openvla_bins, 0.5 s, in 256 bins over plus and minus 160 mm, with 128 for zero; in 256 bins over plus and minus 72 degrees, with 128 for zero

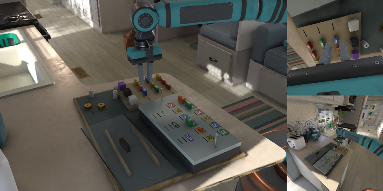R 6 -61 1100, 3 86 51, -91 23 -34, 21. Camera 608, -3 -86 -51

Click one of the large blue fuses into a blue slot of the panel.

127 138 136 128 128 129 49
